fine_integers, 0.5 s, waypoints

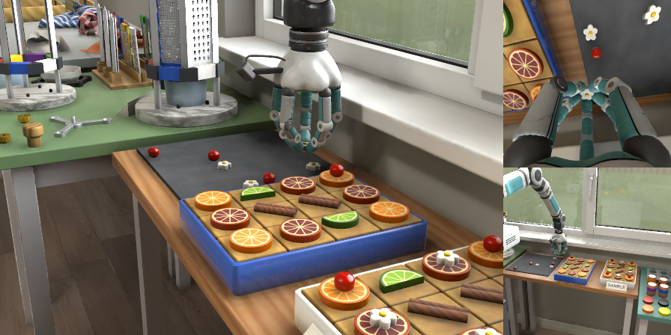R 685 -94 84, -1 0 -100, 91 42 0, 19, tips 0 -18 146, 16 -6 146, 10 13 146, -11 14 146, -17 -5 146. Base. Camera 211 -940 400, 38 85 -35, 91 -41 -1
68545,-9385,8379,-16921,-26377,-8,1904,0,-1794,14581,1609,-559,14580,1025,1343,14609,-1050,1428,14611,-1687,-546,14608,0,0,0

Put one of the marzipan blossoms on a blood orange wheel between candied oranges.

68746,-20261,10520,-14164,-28018,44,444,0,-1496,14402,1121,-360,14305,655,946,14340,-803,982,14391,-1149,-383,14342,-5,25,1
